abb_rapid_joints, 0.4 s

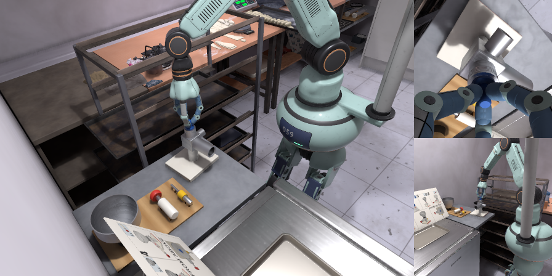R joints 23 22 103 14 50 -138, 466 -151 185, 8 14 -99, -28 95 11, 6, tips 0 -9 146, 11 6 146, -11 6 145. Torso joints 312. Base. Camera 850 489 743, -44 -62 -65, -78 62 -6
MoveAbsJ [22.6,22.4,103.0,14.3,49.7,-137.6], vmax, fine, tool0;
g_MoveTo 6.5;
Set_thumb [0.0,-9.3,145.6];
Set_index [10.5,6.0,145.7];
Set_middle [-10.5,6.4,145.5];
Set_torso [311.5];
Set_base [0.0,0.0,0.0];

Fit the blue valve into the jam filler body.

MoveAbsJ [22.1,21.1,101.5,13.6,52.0,-133.4], vmax, fine, tool0;
g_MoveTo 34.1;
Set_thumb [0.0,-30.1,146.0];
Set_index [27.3,15.5,146.2];
Set_middle [-27.8,15.9,146.0];
Set_base [-0.2,0.0,0.0];
